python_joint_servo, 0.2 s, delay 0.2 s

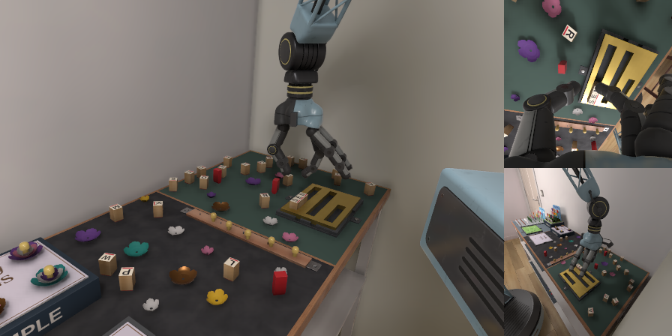R joints -32 48 -6 95 2 40 130, 680 316 90, -3 -7 -100, -23 -97 8, 26, tips 0 -26 176, 30 121 160, 0 24 178, -30 121 160. Torso joints 587. Base. Camera -102 374 394, 93 6 -37, 9 -99 6
arm.servo_j([-0.564, 0.842, -0.103, 1.658, 0.041, 0.701, 2.263])
arm.gripper.move(0.026)
arm.move_thumb(0.000, -0.026, 0.176)
arm.move_index(0.030, 0.121, 0.160)
arm.move_middle(0.000, 0.024, 0.178)
arm.move_ring(-0.030, 0.121, 0.160)
torso.move(0.587)
base.move(0.000, 0.000, 0.000)

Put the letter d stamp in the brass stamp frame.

arm.servo_j([-0.464, 0.975, 0.051, 1.331, -0.135, 0.863, 1.799])
arm.move_thumb(0.000, -0.025, 0.176)
arm.move_index(0.030, 0.124, 0.157)
arm.move_middle(0.000, 0.023, 0.178)
arm.move_ring(-0.030, 0.124, 0.157)
torso.move(0.586)
